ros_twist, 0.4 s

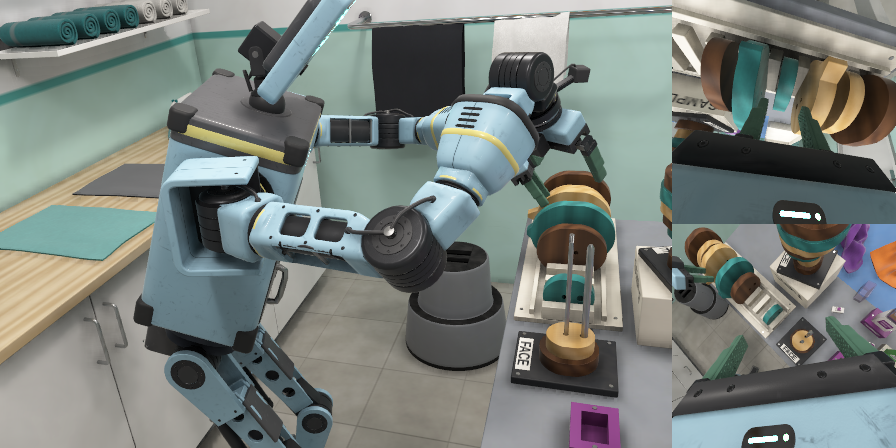R 612 -182 377, 44 37 -82, 64 -77 0, 110. L 674 240 139, 55 -16 -82, 27 96 0, 43. Base. Camera 341 -1202 765, -11 90 -42, 99 7 -10

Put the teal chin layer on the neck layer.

right_twist: {linear: {x: 0.000, y: 0.000, z: 0.000}, angular: {x: 0.00, y: 0.00, z: 0.00}}
right_gripper: {position: 0.110}
left_twist: {linear: {x: 0.070, y: -0.020, z: -0.108}, angular: {x: 0.00, y: 0.00, z: 0.00}}
left_gripper: {position: 0.043}
cmd_vel: {linear: {x: 0.000, y: 0.000}, angular: {z: 0.000}}
